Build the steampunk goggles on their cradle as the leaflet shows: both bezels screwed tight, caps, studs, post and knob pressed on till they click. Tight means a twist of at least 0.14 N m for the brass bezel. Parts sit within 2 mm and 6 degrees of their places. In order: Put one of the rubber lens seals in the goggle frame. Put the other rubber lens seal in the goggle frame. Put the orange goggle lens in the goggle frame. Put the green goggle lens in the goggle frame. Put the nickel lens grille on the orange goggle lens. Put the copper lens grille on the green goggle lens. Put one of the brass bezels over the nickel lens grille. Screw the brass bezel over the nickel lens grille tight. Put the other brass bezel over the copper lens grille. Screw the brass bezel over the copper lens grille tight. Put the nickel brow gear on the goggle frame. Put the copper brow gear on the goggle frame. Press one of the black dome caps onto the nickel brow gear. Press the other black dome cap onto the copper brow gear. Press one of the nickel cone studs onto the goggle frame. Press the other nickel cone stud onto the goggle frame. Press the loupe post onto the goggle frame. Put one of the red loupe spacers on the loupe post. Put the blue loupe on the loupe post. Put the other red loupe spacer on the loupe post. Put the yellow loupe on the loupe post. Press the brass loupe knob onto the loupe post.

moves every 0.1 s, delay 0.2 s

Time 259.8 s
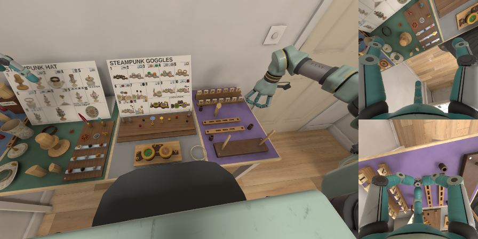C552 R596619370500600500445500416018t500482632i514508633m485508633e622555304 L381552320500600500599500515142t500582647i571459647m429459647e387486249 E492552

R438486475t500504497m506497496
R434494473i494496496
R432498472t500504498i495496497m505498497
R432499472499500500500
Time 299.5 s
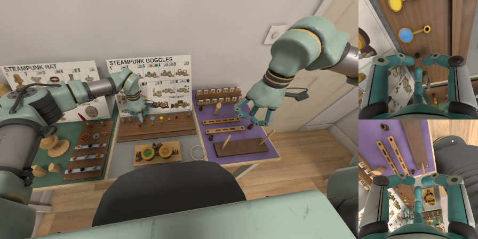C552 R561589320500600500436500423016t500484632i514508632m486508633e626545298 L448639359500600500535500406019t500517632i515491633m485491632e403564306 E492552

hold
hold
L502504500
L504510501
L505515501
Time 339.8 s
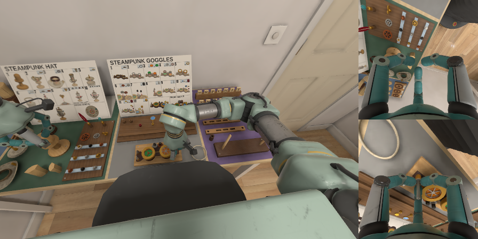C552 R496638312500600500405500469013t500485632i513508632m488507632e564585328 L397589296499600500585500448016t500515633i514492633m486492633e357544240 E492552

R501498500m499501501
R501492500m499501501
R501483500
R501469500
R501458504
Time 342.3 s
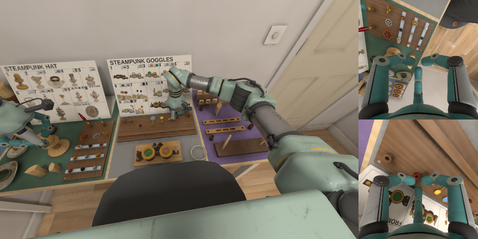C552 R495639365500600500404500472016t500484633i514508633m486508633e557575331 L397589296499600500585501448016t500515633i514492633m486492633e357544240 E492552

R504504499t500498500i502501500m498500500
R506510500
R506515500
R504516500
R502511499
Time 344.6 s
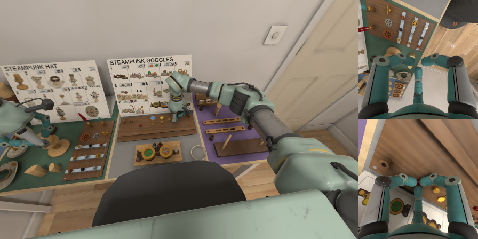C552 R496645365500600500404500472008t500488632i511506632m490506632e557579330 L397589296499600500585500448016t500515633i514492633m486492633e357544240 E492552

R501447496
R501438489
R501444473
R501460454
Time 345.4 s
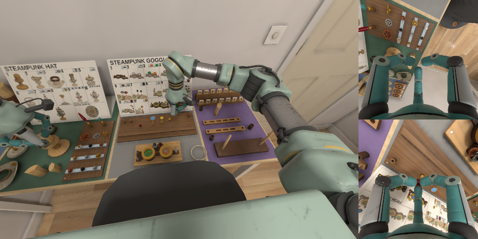C552 R496620353500600501404500472008t500488632i511506632m490506632e564565333 L397589296500600500585500448016t500515633i514492633m486492633e357544240 E492552

R501500426
R501500430
R501503440
R501508456
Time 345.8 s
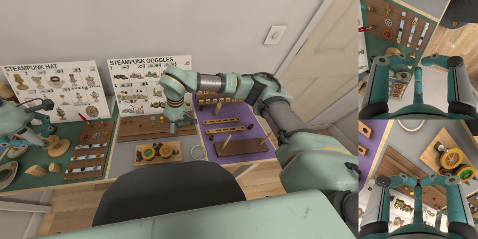C552 R496620329500600501404500472008t500488632i511506632m490506632e566570332 L397589296499600500585500448016t500515633i514492633m486492633e357544240 E492552

R501509473
R501507486
hold
hold
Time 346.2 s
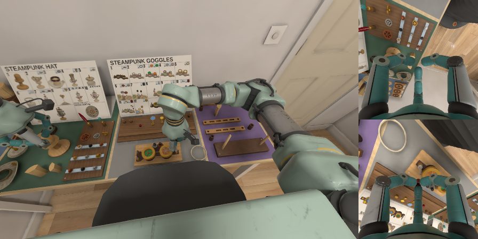C552 R497622313500600500404500472008t500488632i511506632m490506632e563574331 L397589296499600500585500448016t500515633i514492633m486492633e357544240 E492552

Ri493495494
hold
R501500499
R501505499
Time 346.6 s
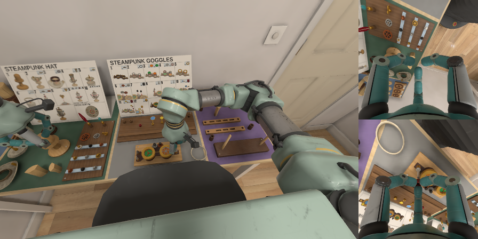C552 R497623312500600500404500472008t500488632i511506632m490506632e563575331 L397589296499600500585500448016t500515633i514492633m486492633e357544240 E492552

R501511499
R501513499
R501512500
R501508500
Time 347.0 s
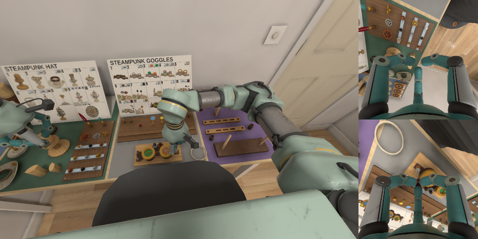C552 R497624312500600500404500472008t500488632i511506632m490506632e563576331 L397589296499600500585500448016t500515633i514492633m486492633e357544240 E492552

hold
hold
hold
hold
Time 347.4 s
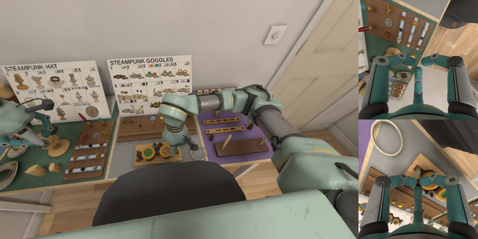C552 R496628312500600500404500472008t500488632i511506632m490506632e563579330 L397589296499600500585500448016t500515633i514492633m486492633e357544240 E492552

R501504499
R501510499
R501517499
R501521499
R501520499
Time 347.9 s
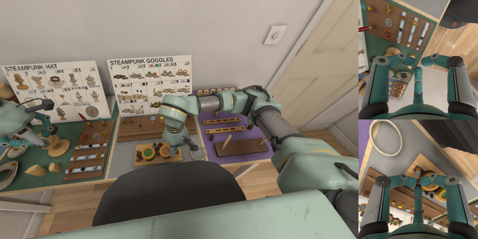C552 R496629312500600500404500472008t500488632i511506632m490506632e564580330 L397589296499600500585500448016t500515633i514492633m486492633e357544240 E492552

R501517499
R501510499
R501505499
hold
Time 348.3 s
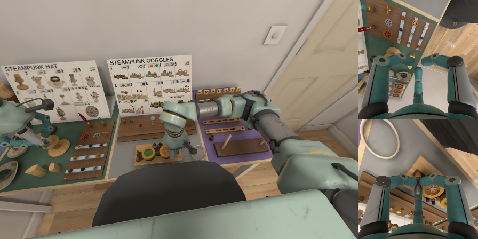C552 R496636312500600500404500472008t500488632i511506632m490506632e564584328 L397589296499600500585500448016t500515633i514492633m486492633e357544240 E492552

hold
hold
Rt500503499i496497498m504497498
Rt500500501i499500500m501500500
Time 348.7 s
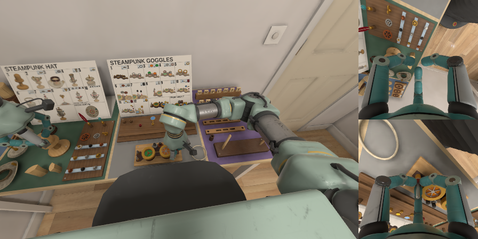C552 R496637312500600500404500472008t500488632i511506632m490506632e564585328 L397589296499600500585500448016t500515633i514492633m486492633e357544240 E492552

Rt500498500i501501500m499501500
Rt500497500i502501500m498501500
Rt500497499i502501499m498501499
hold
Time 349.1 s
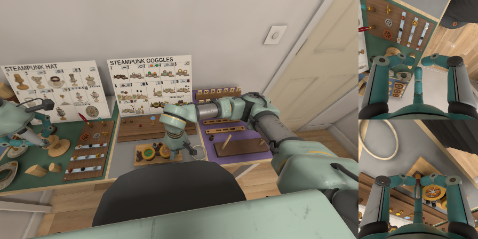C552 R496637312500600500404500472011t500486632i512507632m489507632e564585328 L397589296499600500585500448016t500515633i514492633m486492633e357544240 E492552

hold
Ri501501500m498501500
R501495499t500500501i501501501m498501501
R501488499
R500476500500499500500
R499463501500498500500
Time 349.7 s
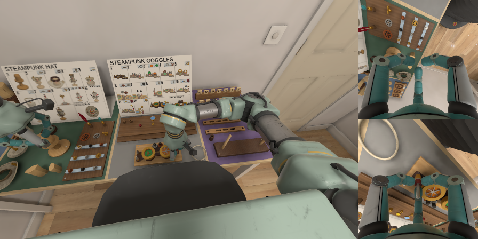C552 R496637312500600500404500472016t500484632i514508632m486508632e564585328 L397589296499600500585500448016t500515633i514492633m486492633e357544240 E492552

R492458510500496500500t500499500
R482461523500494500500
R472472537500493500500
R464484546500492500500
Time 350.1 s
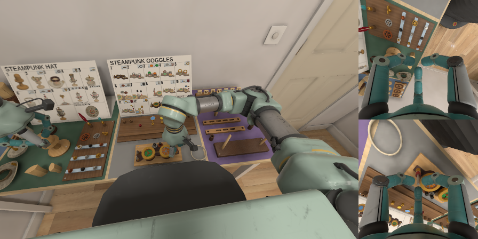C552 R496628313500600500405500470017t500483633i514508632m486508632e563578330 L397589296499600500585501448016t500515633i514492633m486492633e357544240 E492552

R461492551500492500500
R460497553500492501500
R460498553501493501500
R460499553501493501500
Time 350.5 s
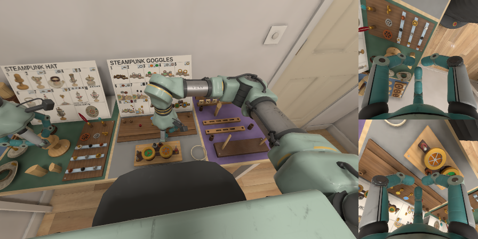C552 R485621326501600500408500462018t500483633i514508632m486508632e554570333 L397589296499600500585501448016t500515633i514492633m486492633e357544240 E492552

R462505550501493501500
R465516546501492501500
R473529535501492501500
R484541521501493500500
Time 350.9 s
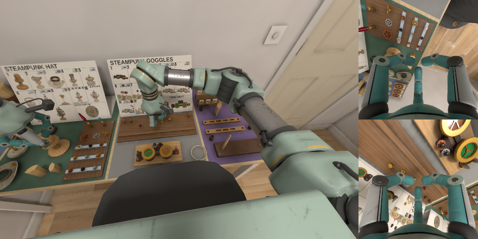C552 R471621343500600499411500454018t500483633i514508632m486508632e541565332 L397589296499600500585501448016t500515633i514492633m486492633e357544240 E492552

R494544509501495500500
R499538502
R501526500 L502498499
R501514499501499501500
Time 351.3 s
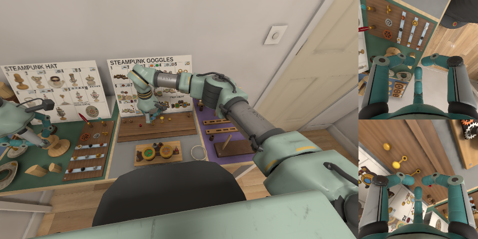C552 R464633352501600499415500448018t500483633i514508632m486508632e531570329 L397589296499600500585500448016t500515633i514492633m486492633e357544240 E492552

hold
hold
hold
hold
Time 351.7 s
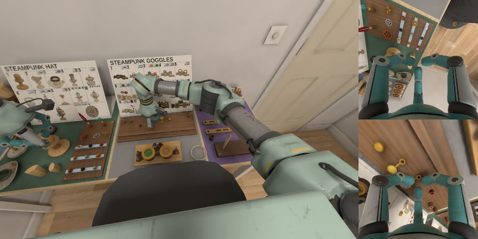C552 R464640353500600500416500446018t500483633i514508632m486508632e530574328 L397589296499600500585501448016t500515633i514492633m486492633e357544240 E492552

R501504498i501501500
R501510498
R501515497
R501515498
R501511498
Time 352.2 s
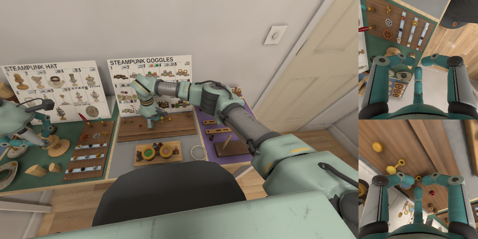C552 R464641353500600500416500446018t500483633i515509632m486508632e530575328 L397589296499600500585501448016t500515633i514492633m486492633e357544240 E492552

hold
hold
hold
hold
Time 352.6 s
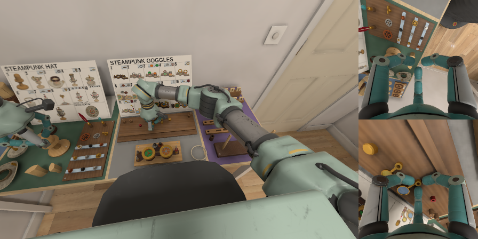C552 R464646352500600500416500446019t500483633i515509632m486508632e530578327 L397589296499600500585500448016t500515633i514492633m486492633e357544240 E492552

Rt500505500i496498500m504498500
hold
Rt500505500i496498500m504498500
Rt500504500i496497500m504497500
Rt500499500i496497500m500499500
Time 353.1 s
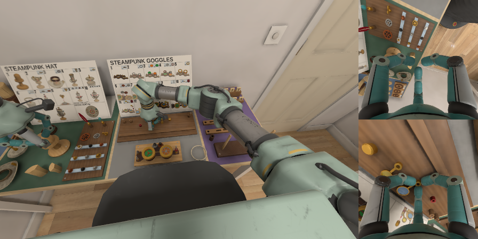C552 R464646352500600500416500446012t500487633i512507633m488507633e530578327 L397589296499600500585500448016t500515633i514492633m486492633e357544240 E492552

Rt500501499i498499498m502498498
Rt500504497i494497495m506496495
Rt500508495i492496493m510495493
Rt500506496i494497495m507496495
Ri495496496
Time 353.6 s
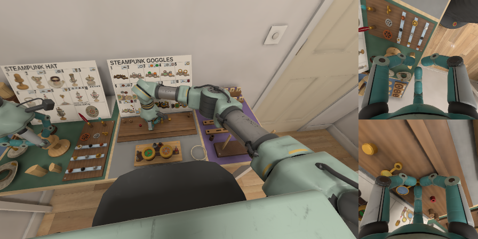C552 R464646352500600500416500446009t500487633i510506632m489506632e530578327 L397589296499600500585500448016t500515633i514492633m486492633e357544240 E492552

R501494499m507496495
R501487499i494496496
R501474499500497500500
R501460499500491500500
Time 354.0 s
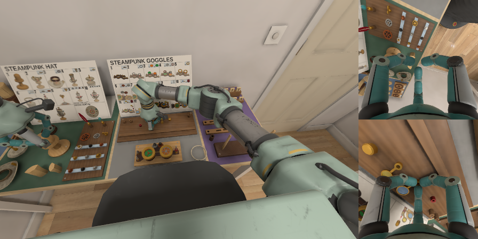C552 R464646352500600500416500446007t500488632i510506632m490506632e530578327 L397589296499600500585500448016t500515633i514492633m486492633e357544240 E492552

R503448497500480500500i493496495
R507438492500467500500t500506496m508495494e510461510
R516444480500456500500e521462511
R528459465500451500500i493495495e535471511
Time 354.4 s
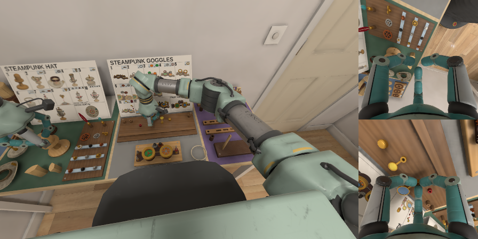C552 R464635352500600500421500439007t500488632i510506632m490506632e531571329 L397589296499600500585500448016t500515633i514492633m486492633e357544240 E492552

R539478452500449500500t500507496i492495494m509494493e545483509
R546491444500449499500
R548496441500449499500t500507495
R548499440499449499500
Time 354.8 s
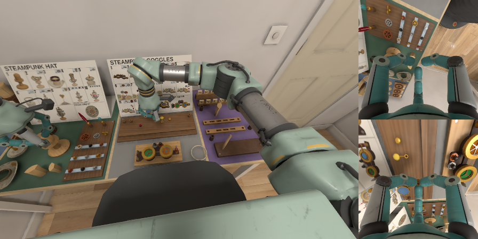C552 R471620344499600501461500408007t500488632i510506632m490506632e541560333 L397589296500600500585500448016t500515633i514492633m486492633e357544240 E492552

R546500441499450500500
R544501444499452500500
R537504453499461500500
R528508465499474499500
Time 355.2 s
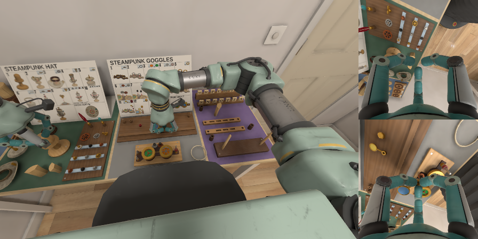C552 R486620325500600501517501401007t500488632i510506632m490506632e556558334 L397589296500600500585500448016t500515633i514492633m486492633e357544240 E492552

R518509478499486499500
hold
R504503495
hold
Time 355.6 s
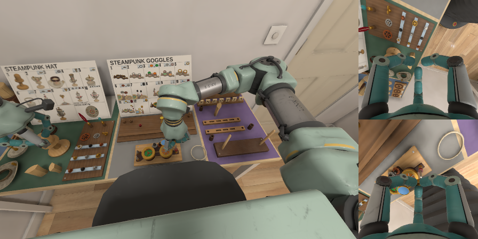C552 R496622313500600500551500414007t500488632i510506632m490506632e562557334 L397589296499600500585501448016t500515633i514492633m486492633e357544240 E492552

hold
hold
R501505499
R502511499
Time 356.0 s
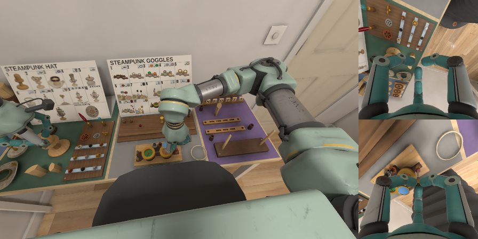C552 R497623311500600500552500415007t500488632i510506632m490506632e563558334 L397589296499600500585500448016t500515633i514492633m486492633e357544240 E492552

R502514499
R501513499
R501508500501501501500
hold
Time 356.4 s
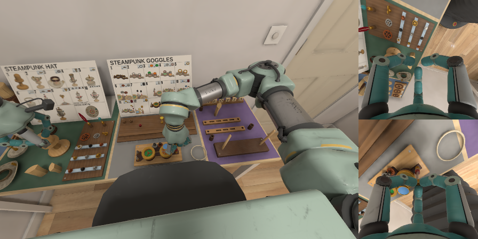C552 R497626311500600500552499415007t500488632i510506632m490506632e563560334 L397589296499600500585500448016t500515633i514492633m486492633e357544240 E492552

hold
R501499499500500500500
hold
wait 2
R501506499m509493493
